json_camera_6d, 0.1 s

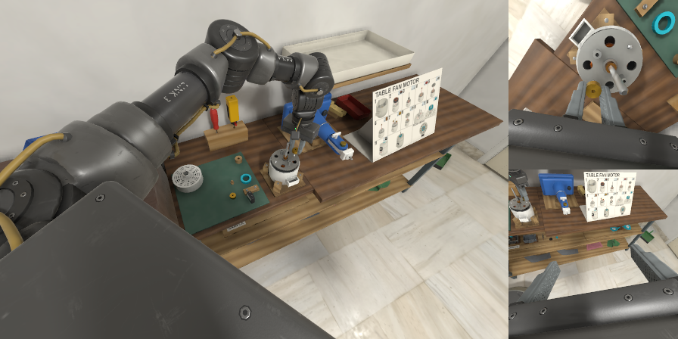R 535 124 248, 4 -30 95, 91 -38 -15, 110. L 151 -76 759, 0 62 78, -81 -45 36, 22. Base. Head 33 52. Camera 712, 0 -62 -79
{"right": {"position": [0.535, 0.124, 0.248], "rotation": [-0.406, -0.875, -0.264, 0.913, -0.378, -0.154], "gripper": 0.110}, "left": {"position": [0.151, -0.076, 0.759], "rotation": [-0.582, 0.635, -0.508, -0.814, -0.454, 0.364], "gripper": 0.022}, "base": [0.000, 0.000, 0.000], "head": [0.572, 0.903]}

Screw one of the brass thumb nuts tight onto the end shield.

{"right": {"position": [0.535, 0.125, 0.247], "rotation": [-0.406, -0.875, -0.265, 0.913, -0.377, -0.155], "gripper": 0.110}, "left": {"position": [0.151, -0.071, 0.764], "rotation": [-0.584, 0.636, -0.505, -0.812, -0.456, 0.364], "gripper": 0.000}, "base": [0.000, 0.000, 0.000], "head": [0.571, 0.903]}
